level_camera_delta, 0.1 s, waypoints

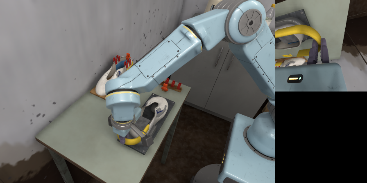R -20 518 346, 1 100 0, -49 0 -87, 8. Camera 638, 3 67 74, 100 -5 0

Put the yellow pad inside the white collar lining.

R507523509500500500497
